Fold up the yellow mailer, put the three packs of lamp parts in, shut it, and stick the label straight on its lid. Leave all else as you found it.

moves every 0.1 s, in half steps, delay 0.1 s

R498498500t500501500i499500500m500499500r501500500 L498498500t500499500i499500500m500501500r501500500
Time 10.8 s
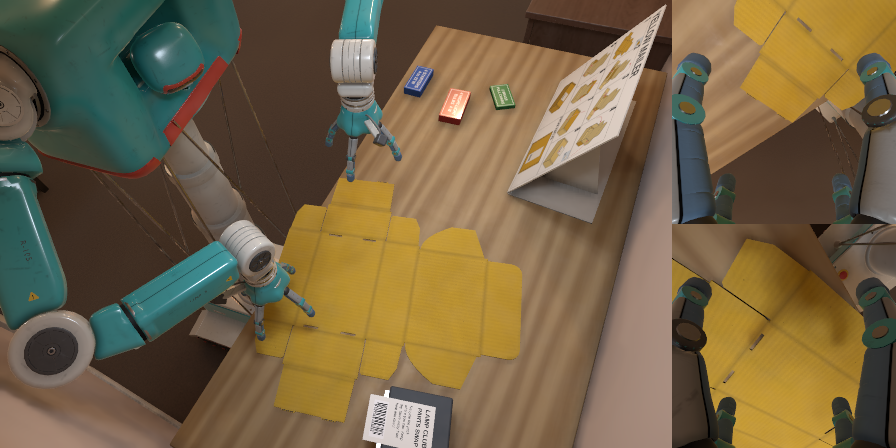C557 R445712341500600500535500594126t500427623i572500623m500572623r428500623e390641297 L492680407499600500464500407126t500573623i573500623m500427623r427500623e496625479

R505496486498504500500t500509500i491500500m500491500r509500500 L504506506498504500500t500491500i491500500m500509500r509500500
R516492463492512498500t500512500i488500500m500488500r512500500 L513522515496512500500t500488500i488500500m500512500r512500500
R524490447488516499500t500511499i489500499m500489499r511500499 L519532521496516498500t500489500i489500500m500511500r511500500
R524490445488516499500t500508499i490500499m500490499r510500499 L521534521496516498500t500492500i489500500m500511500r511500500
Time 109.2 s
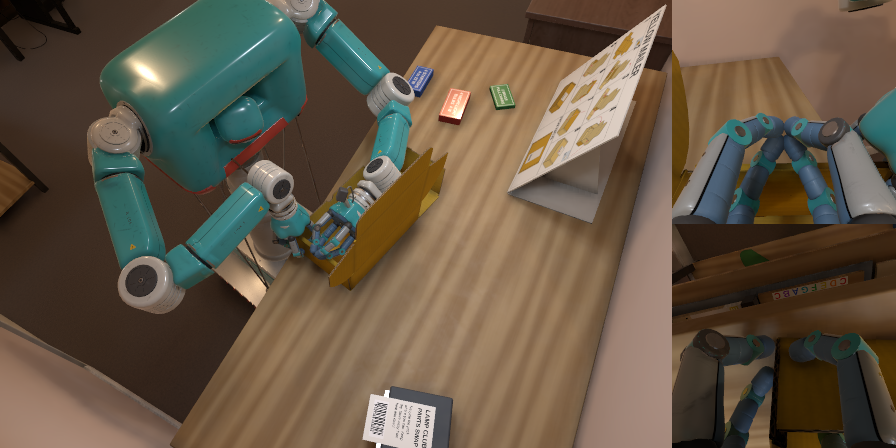C557 R453730383510599490599490507017t500483619i514500618m500514618r483500619e394687340 L466710366432518429440431540004t500510623i509500623m500493622r493500622e511711476

R502506498t500502500i496500499m500497499r506500498 L500532504
R502506500 Lm500490504r488500504
Rt500500501m500498500r505500498 L498532502r487500504
Rt500499500
Rr505500499 Lm500489504r487500505
R502500498 L502500498500500500500r486500505
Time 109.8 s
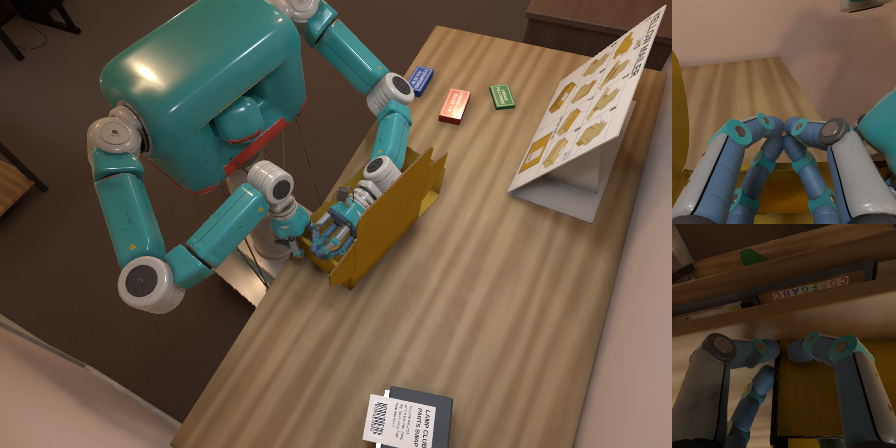C557 R453730383511599490599490507014t500485620i513500619m500513619r483500619e394687340 L466710366432517428440431540004t500510623i509500623m500492622r493500622e511711476

Ri497500500
Lm500490504r487500504
Ri497500499 Lr490500503
Lm500495502r491500503
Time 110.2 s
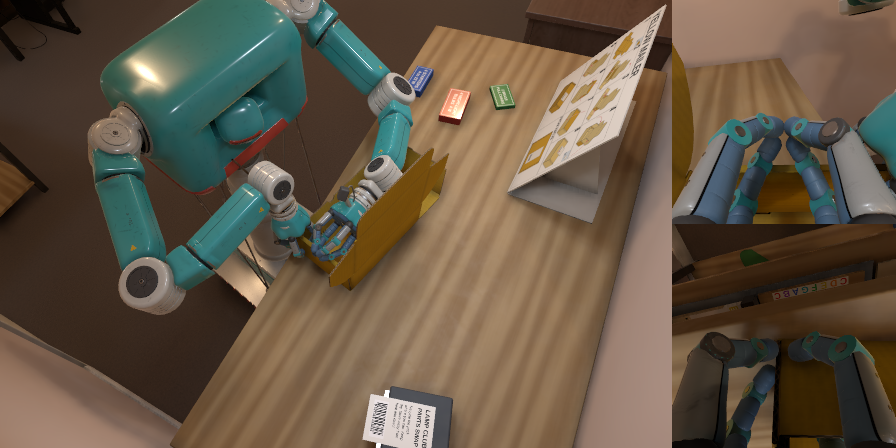C557 R453730383510599491599490507014t500485619i514500619m500512619r484500620e394687340 L467709366432517428440431540009t500510623i509500623m500487624r488500624e511711476

Lr492500502
Lm500497501r493500502
Lm500498501
Lm500498500r494500502
R500502500 L494524504504502500500m500499500
R500506500 L492542506506502500500m500500499r495500502
L492546506m500499500r495500502
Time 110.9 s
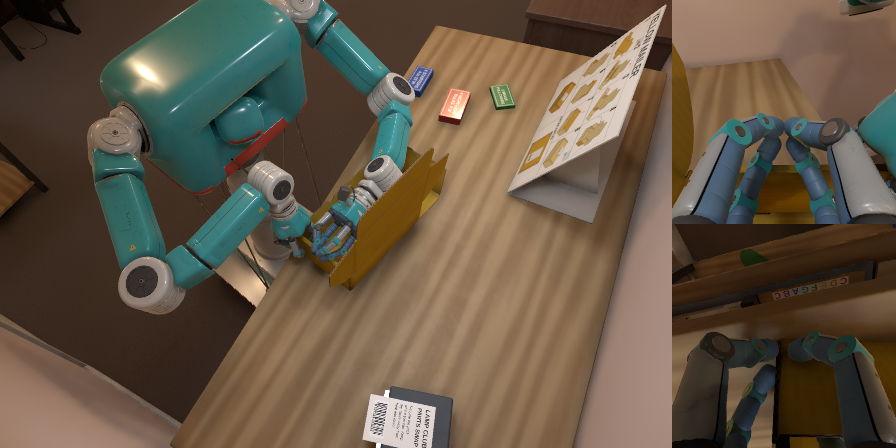C557 R453730383510599490599490507014t500485619i514500619m500512619r484500620e394687340 L467710366432517428440431541008t500510623i509500623m500488624r489500624e511711476

L492542502m500497501
L492544500
L492548500r491500503
L492550500m500494503r490500504
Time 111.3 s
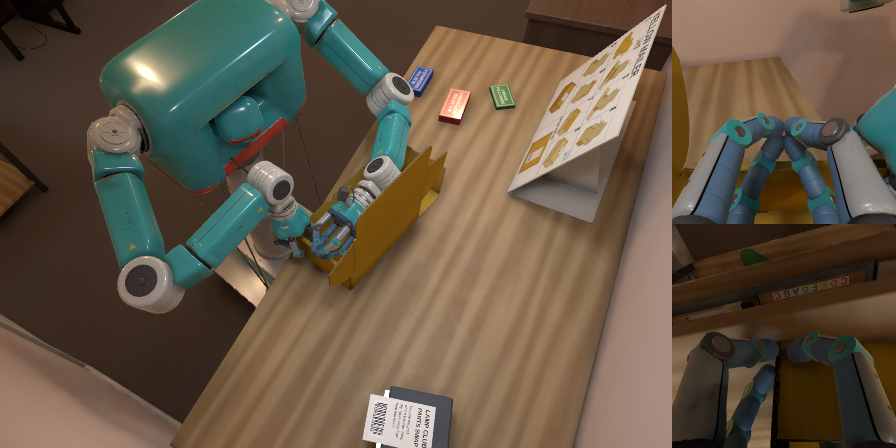C557 R453730383511599490599490507014t500485619i513500619m500512619r484500620e393687340 L466710367432517429440431540004t500510623i509500623m500493622r493500623e510711476

hold
Lm500493503r489500504
hold
Lr488500504
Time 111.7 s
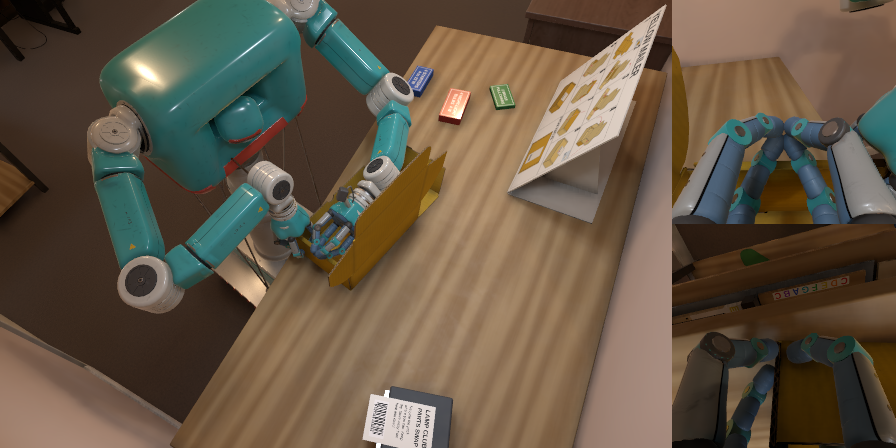C557 R453730383511599490599490507014t500485619i512500619m500512619r484500620e393687340 L466711367432517428440431540003t500510623i509500623m500493622r493500623e510711476

L494548500506502500500m500492503
Lr487500504
Rt500503500i496500499m500497499r507500498 Lm500491503
Lm500490503r486500504
Lr485500504
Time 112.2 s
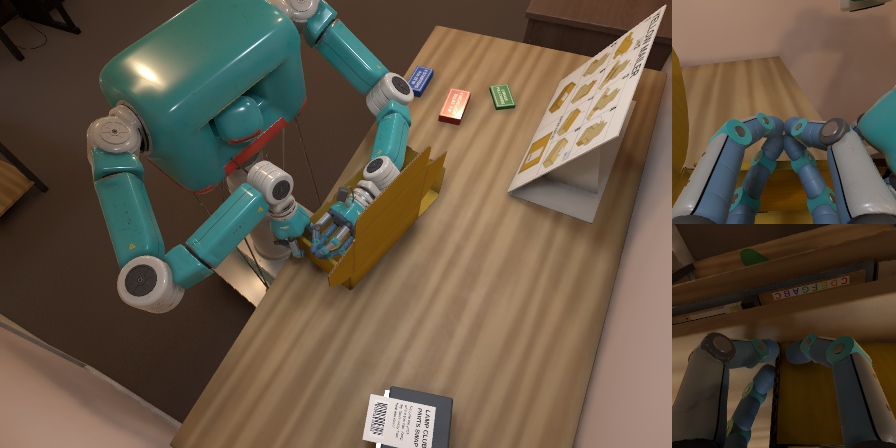C557 R453730383511599490599490507012t500486619i511500619m500512619r484500620e393687340 L466711367432517428440431540003t500510623i509500623m500493622r493500623e510711476

Rm500497499 Lm500489504
Lr484500504
Lm500488504
Lr483500505
Lm500487504r482500505
Rt500497501i501500500m500501500r503500498 Lm500487505r482500506
Rt500489503i510500503m500510503r494500501 Lm500486505r481500506
Rt500483503i518500504m500517504r487500502 Lr480500506
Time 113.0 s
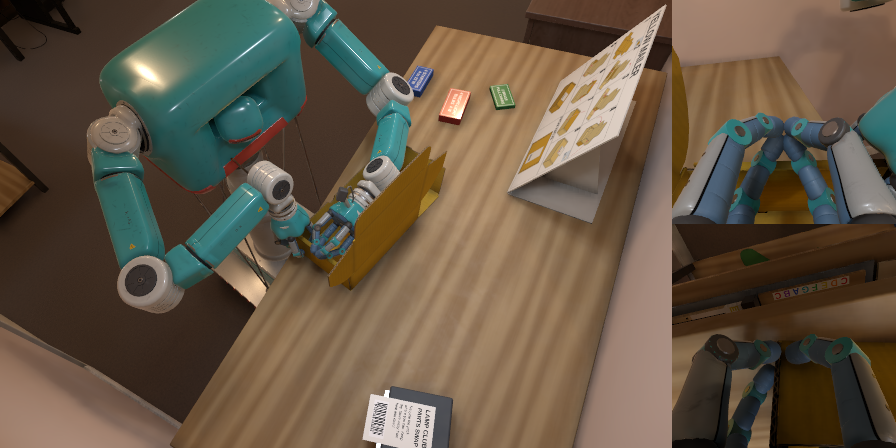C557 R453730383511599490599490507013t500486620i512500619m500512619r484500620e393687340 L466711367432518428439431540004t500510623i509500623m500493622r493500622e510711476

Rt500485503i518500504m500517504r486500503 Lm500486505
Rt500491501r489500502 Lm500485505r480500506
Rr495500501 Lr479500506
Lm500484505
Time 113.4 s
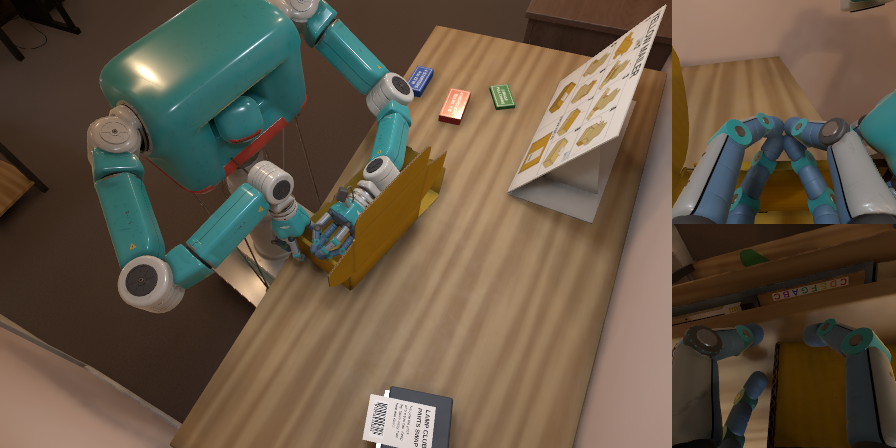C557 R453731383511599490599490507046t500470623i529500623m500529623r470500623e393687340 L466711367432517428440431540004t500510623i509500623m500493623r493500622e510711476

Ri501500500m500501500 Lr478500506
hold
Lm500483505
L494536500r477500506
L494520500m500483506
L494504500m500482506r476500507
L496490502
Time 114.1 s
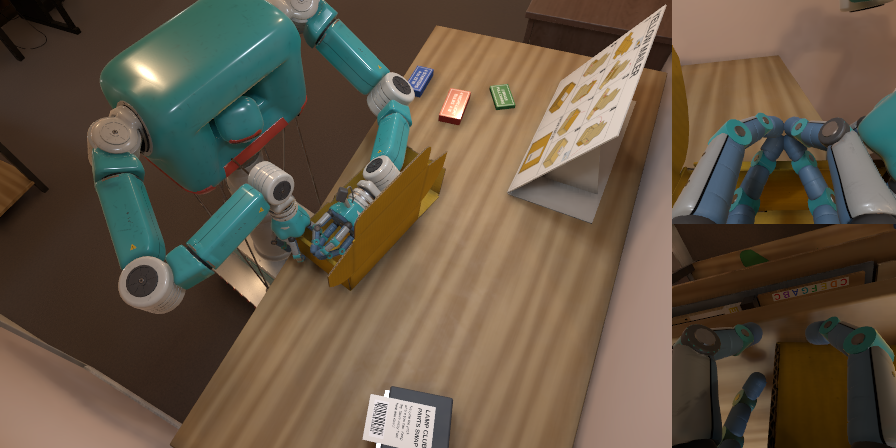C557 R453731383510599490599490507048t500469623i531500623m500530623r470500623e393688340 L466710366432519429440431540005t500510623i509500623m500492623r492500623e511710476

L496488502m500487503r481500505
Lm500494501r489500502
L496500502m500502499r496500500
Lm500511497r501500500
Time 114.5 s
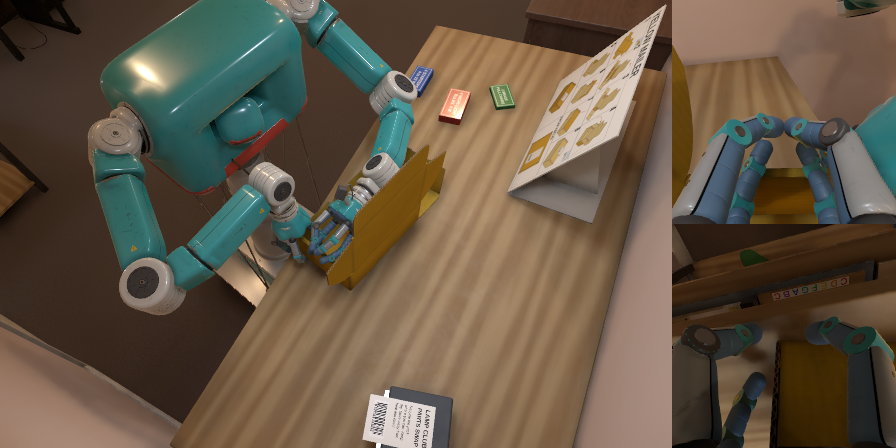C557 R453731382510599491599490507048t500469623i531500623m500530623r470500623e394687340 L466708366432519429440430539019t500510623i509500623m500477628r476500628e512709475

Lm500512496r504500499
Lm500510496r506500498
R498500502 Lm500506498r508500498
R496500504 Lm500503499r509500497
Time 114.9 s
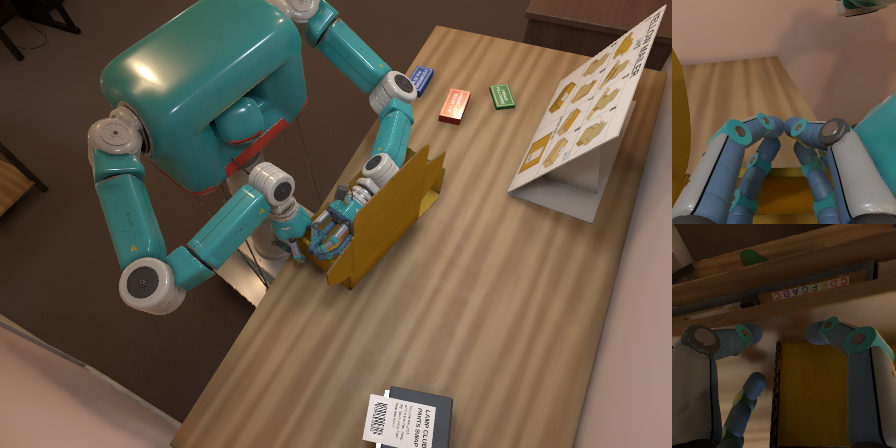C557 R453731382510599491599490507048t500469623i531500623m500530623r470500623e393687340 L465709367432519430440430539009t500510623i509500623m500488624r480500627e512709476

Lr508500497
Lr506500498
hold
hold
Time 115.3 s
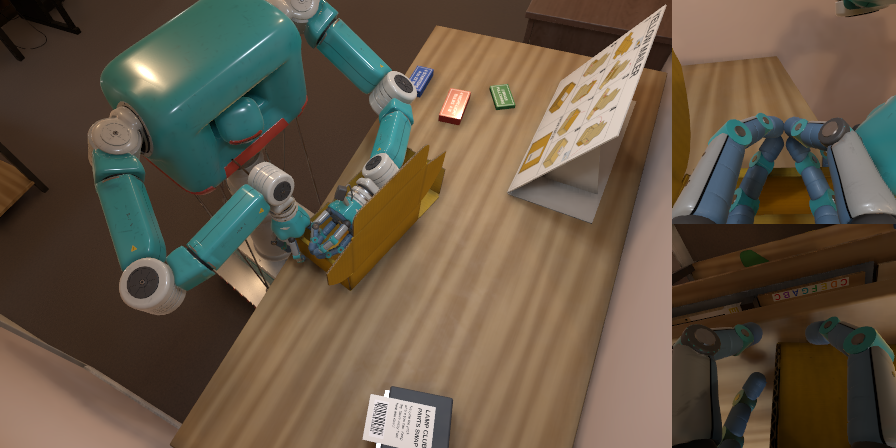C557 R453731383510599491599490507048t500469623i531500623m500530623r470500623e393687340 L465709367432519430440430539006t500510623i509500623m500490623r490500624e512709476

R498454500e506462494 L498484502
R498414500t500496500i504500500m500504500r496500500e512426490 L504470506502500498500t500504500i504500500m500496500r496500500
R498414502t500492500i508500500m500508500r492500500e510432492 L527460531513500485500t500512500i512500500m500488500r488500500
R500436504500498500500e510446498 L552458558527500473500i512500500
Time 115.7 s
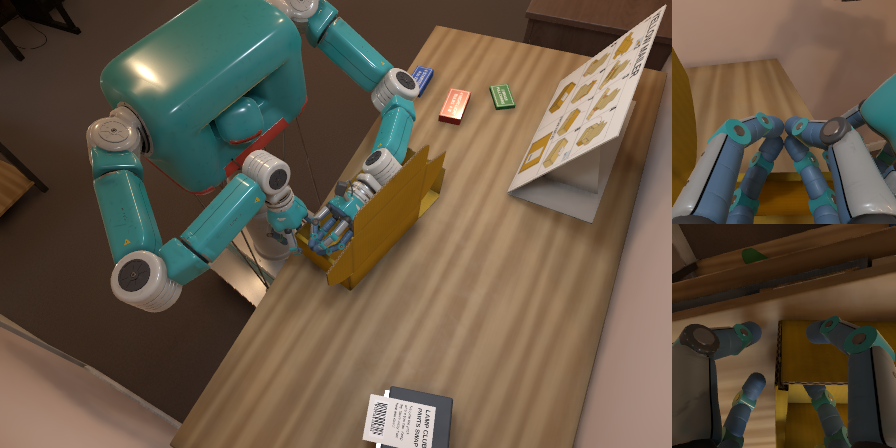C557 R453720383510599490599490507052t500467623i532500623m500532624r468500623e395679339 L466705368432522430439431538010t500512623i511500623m500489623r489500623e513707476

R506450502500490500500e508448500 L567460573533500469500r491500500
R514460501500482502500e512458503 L567470579535500467500
R520474501500470502500 L567486579535500467500
R526486503500460502500 L567498579535500467500
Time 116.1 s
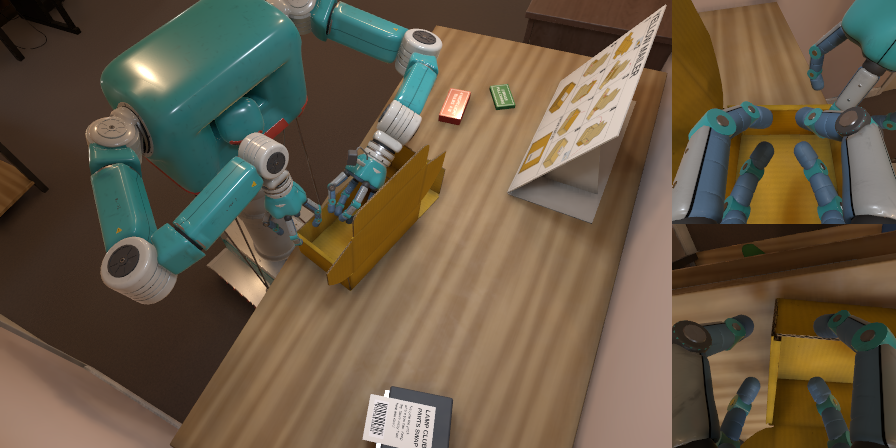C557 R455710383510599491598491517063t500461623i538500623m500538624r462500623e396668339 L481699384442553439423440522029t500521623i521500623m500479623r479500623e528687485

R530496503500456504500 L565504581535500467500
R530498503500456504500 L565502581535500467500
R530500503498458502500 L565504579535500467500
R530500503498456502500 L565506579535500467500
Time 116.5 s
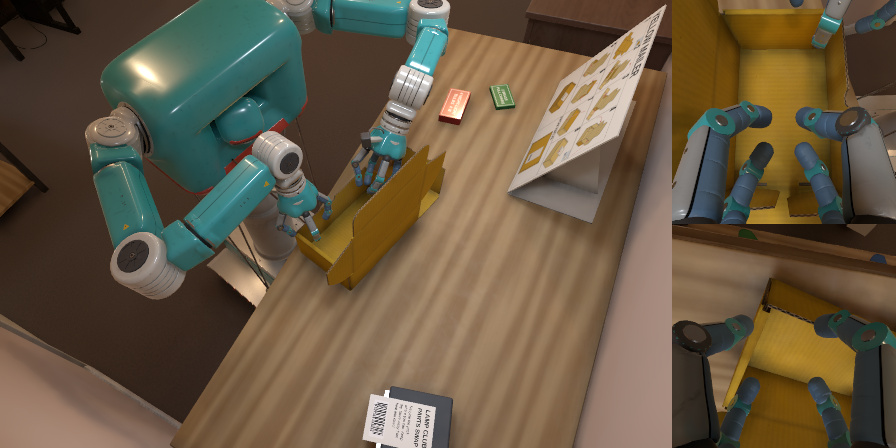C557 R462709383510599495588494548064t500461623i538500623m500538624r462500623e400668340 L496700402459580456410457508030t500521623i522500623m500478623r478500623e534672494

R530502503500456502500 L565508579535500469500
R530506503500456502500 L565506579533498469500
R526512501500456502500 L565508579531500469500e503458534
R520518499500456502500 L565514575527500473500
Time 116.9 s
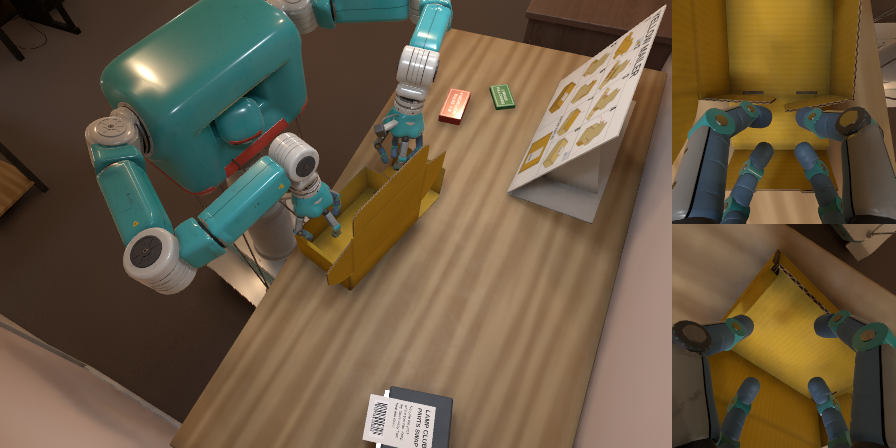C557 R469711384509600498568495574064t500461623i538500623m500538624r462500623e405669343 L511703420480596478402479499030t500521623i522500623m500478623r478500623e535662502

R514524497498456502500 L557532564517500485500
R508528498498458504500 L542548548
R506528498500458504500 L523534527
R504528496500456502500 L506512510500500498500
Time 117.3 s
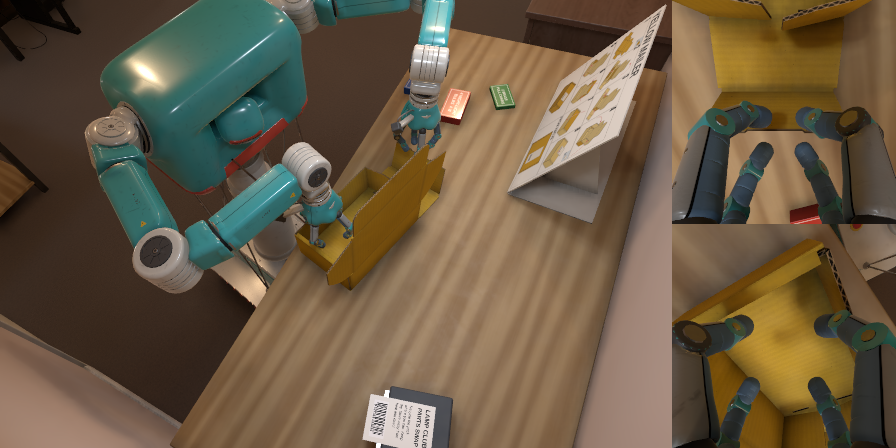C557 R472717383506600500541497591064t500461623i538500623m500538624r462500623e407671344 L523711433489599489401488497030t500521623i522500623m500478623r478500623e536661510

R502530496500456502500
R502530498500456502500
R504530498498460502500
R504534496498468502500 L498496500
